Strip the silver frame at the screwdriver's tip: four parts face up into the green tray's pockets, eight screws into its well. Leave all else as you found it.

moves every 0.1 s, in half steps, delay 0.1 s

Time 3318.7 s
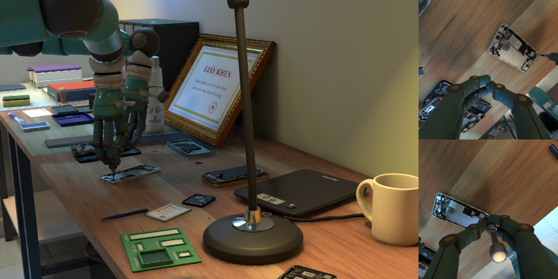C514 R446583542500600500468500405003t500490644i512508646m488512645e447504470 L450583581481595477467471410000t500504645i512496646m488495646e388524608

hold
hold
hold
hold
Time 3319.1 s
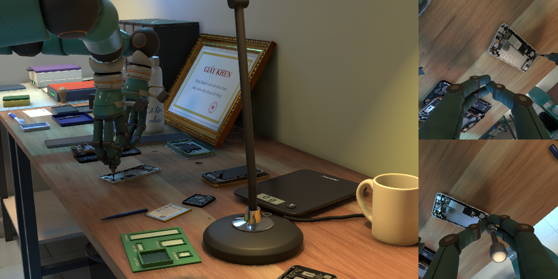C514 R446583542500600500468500405003t500490644i512508646m488512645e447504470 L450583581481595477467471410000t500504645i512496646m488495646e388524608

R500500498
R500496498
R500496500
R500496502t500514494i500494497m500482492
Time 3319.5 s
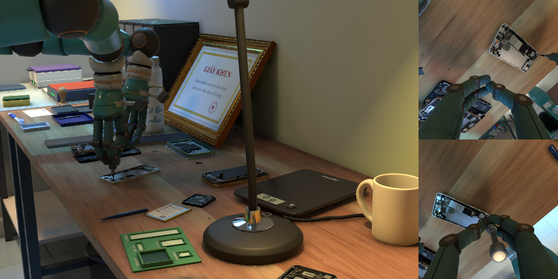C514 R446583541500600499468499405003t500490644i512508646m488512645e447504470 L450583581480595477467471410000t500504645i512496646m488495646e388524609

R500500502t500512495i500495498m500483493
Rt500513494
R500504500
R500504500
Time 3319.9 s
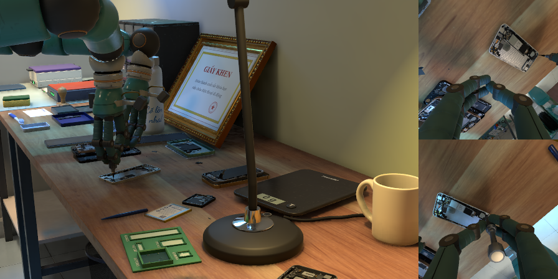C514 R446583542500600499468499405004t500489645i512509646m488512646e447504470 L450583581481595477467471410000t500504645i512496646m488495646e388524609

R500504500
R500506500
Rt500514493i500493497m500483492
Rt500517492i500492497m500481491
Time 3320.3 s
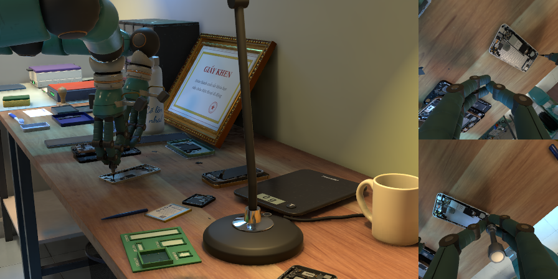C514 R446583542500600500468500405004t500490645i512508646m488512646e447504470 L450583581481595477467471410000t500504645i512496646m488495646e388524609

Rt500519491i500490496m500479490
Rt500520489i500489495
hold
hold
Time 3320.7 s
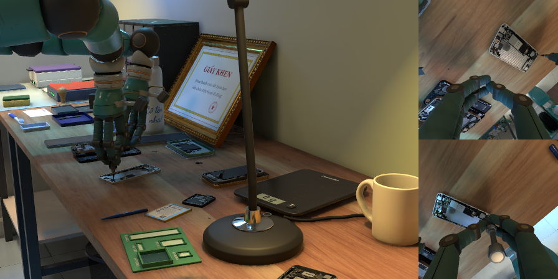C514 R446583542500600500468500405003t500490645i512508646m488512645e447504470 L450583581481595477467471410000t500504645i512496646m488495646e388524608

hold
hold
hold
hold
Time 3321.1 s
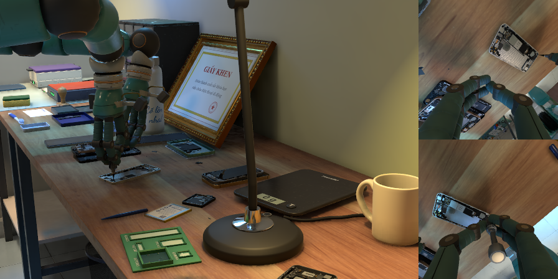C514 R446583542500600500468499405003t500490644i512508646m488512645e447504470 L450583581481595477467471410000t500504645i512496646m488495646e388524608

hold
hold
hold
hold
R500500500
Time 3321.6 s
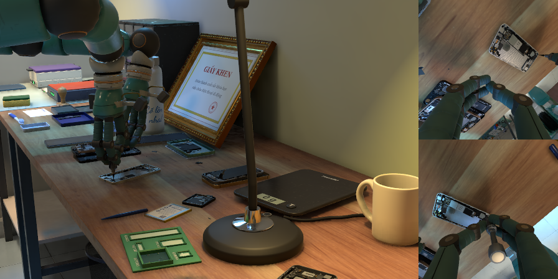C514 R446583542500600500468499405003t500490644i512508646m488512645e447504470 L450583581481595477467471410000t500504645i512496646m488495646e388524608

R500496500
R500496500
R498496500t500514494i500494498m500482492
R498500500t500512494i500495498m500483492
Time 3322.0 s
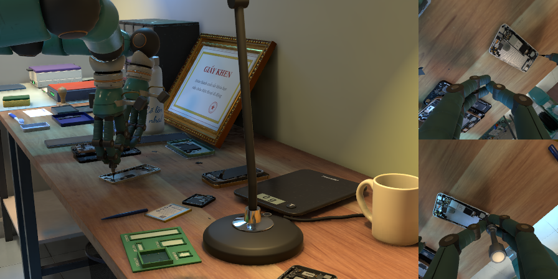C514 R446583542500600499468499405003t500490645i512508646m488512646e447504470 L450583581481595477467471410000t500504645i512496646m488495646e388524609

R500502500t500513494
R500504500
R500504500
R500504500
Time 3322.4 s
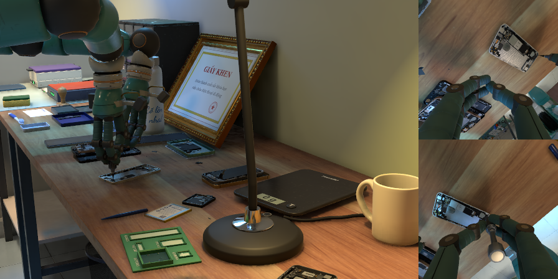C514 R446583542500600499468499405004t500489645i512508646m488512645e447504470 L450583581481595477467471410000t500504645i512496646m488495646e388524609

R500506500
Rt500514493i500494497
Rt500517491i500492496m500481491
Rt500519490i500490496m500480490
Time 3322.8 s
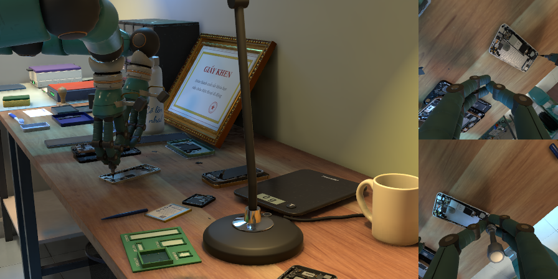C514 R446583542500600500468500405004t500490645i512508646m488512645e447504470 L450583581481595477467471410000t500504645i512496646m488495646e388524608

Rt500520490m500479490
R500504498
R500500498
R500496500
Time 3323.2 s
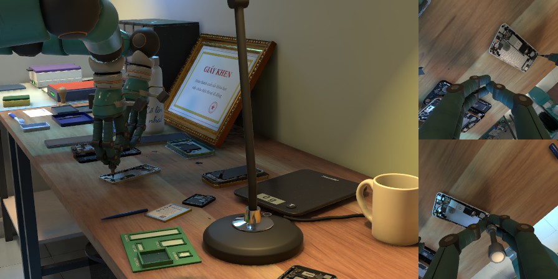C514 R446583542500600500468499405003t500490645i512508646m488512645e447504470 L450583581481595477467471410000t500504645i512496646m488495646e388524608

R500496500
Rt500514493i500494497m500483492
Rt500513494i500495498
R500502500m500484493
R500504500
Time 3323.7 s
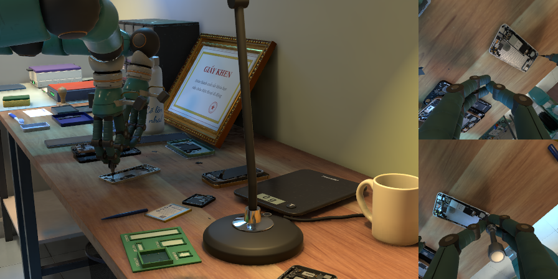C514 R446583542500600499468499405004t500489645i512508646m488512645e447504470 L450583581481595477467471410000t500504645i512496646m488495646e388524608

R500504500
R500504500
hold
R500504500t500515493i500494497m500483492
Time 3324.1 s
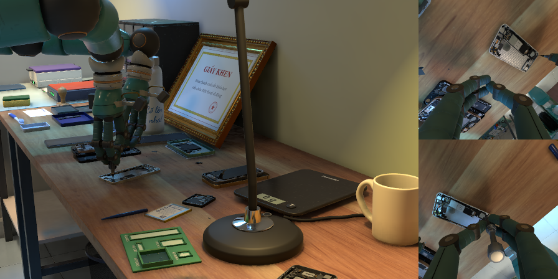C514 R446583542500600500468499405004t500489645i512508646m488512645e447504470 L450583581481595477467471410000t500504645i512496646m488495646e388524608

Rt500517491i500492496m500481491
Rt500519490i500490496m500480490
Rt500520490m500479490
Ri500490496
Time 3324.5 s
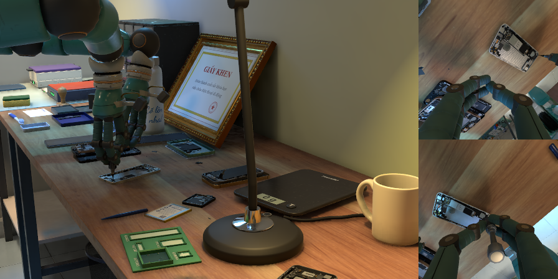C514 R446583542500600500468499405003t500490645i512508646m488512645e447504470 L450583581481595477467471410000t500504645i512496646m488495646e388524608

hold
hold
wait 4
R500502500
R500500500
